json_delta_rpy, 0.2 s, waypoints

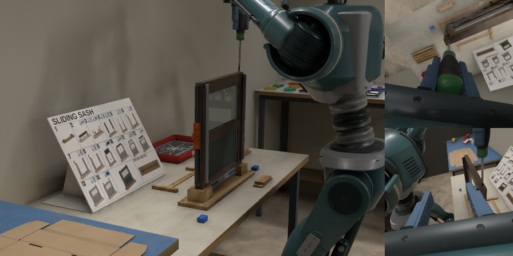R 276 -297 484, -2 98 -22, 100 2 0, 56. L 368 -160 518, 1 1 -100, 57 82 1, 29. Base. Camera -308 1478 558, 45 -87 -21, -89 -46 0

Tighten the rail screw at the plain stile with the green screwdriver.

{"right": {"position": {"x": 0.4, "y": 0.3, "z": 0.0}, "rotation": {"roll": -0.9, "pitch": -0.3, "yaw": 0.1}}, "left": {"position": {"x": -0.1, "y": 0.5, "z": 1.0}, "rotation": {"roll": 0.3, "pitch": 0.2, "yaw": 0.0}, "grip": 0.00}, "base": {"forward": 0.3, "left": 0.4, "turn_left": 0.0}}
